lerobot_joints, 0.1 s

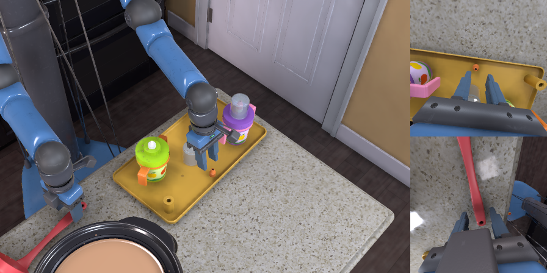R joints 11 12 88 0 -99 71, 500 -296 37, 0 0 -100, -99 -15 0, 50. L joints -16 37 52 -2 -81 -163, 659 58 69, 16 0 -99, 1 -100 0, 34. Torso joints 845. Base. Camera 1183 -583 1157, -41 49 -77, 73 68 4
{"right_j1.pos": 10.9, "right_j2.pos": 11.5, "right_j3.pos": 87.8, "right_j4.pos": 0.1, "right_j5.pos": -99.3, "right_j6.pos": 70.6, "right_grip.pos": 53, "left_j1.pos": -16.2, "left_j2.pos": 37.3, "left_j3.pos": 52.4, "left_j4.pos": -2.4, "left_j5.pos": -81.1, "left_j6.pos": -163.0, "left_grip.pos": 37, "t1.pos": 845.0, "forward.pos": 0.0, "left.pos": 0.0, "turn_left.pos": 0.0}

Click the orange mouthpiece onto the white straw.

{"right_j1.pos": 11.0, "right_j2.pos": 11.4, "right_j3.pos": 88.0, "right_j4.pos": 0.1, "right_j5.pos": -99.3, "right_j6.pos": 70.5, "right_grip.pos": 53, "left_j1.pos": -15.3, "left_j2.pos": 38.0, "left_j3.pos": 49.5, "left_j4.pos": -2.4, "left_j5.pos": -78.7, "left_j6.pos": -164.0, "left_grip.pos": 37, "t1.pos": 845.0, "forward.pos": 0.0, "left.pos": 0.0, "turn_left.pos": 0.0}
